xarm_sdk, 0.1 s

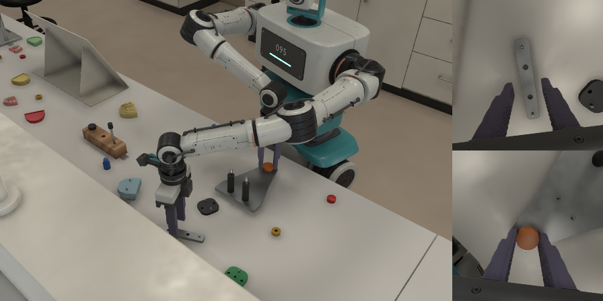R 253 106 44, 0 0 -100, 86 -51 0, 34. L 611 168 46, 0 1 -100, -76 -65 -1, 44. Base. Camera 969 930 966, -44 -65 -62, -83 55 1
right.set_servo_cartesian([252.7, 106.5, 44.1, -179.7, 0.0, 59.6])
right.set_gripper_position(226)
left.set_servo_cartesian([611.4, 168.3, 46.1, -179.7, 0.2, -49.5])
left.set_gripper_position(291)
base.move(0.0, 0.0, 0.0)

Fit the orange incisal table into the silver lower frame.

right.set_servo_cartesian([252.7, 106.4, 42.2, -179.8, -0.5, 59.6])
right.set_gripper_position(1)
left.set_servo_cartesian([611.7, 168.4, 46.2, -179.7, 0.2, -49.5])
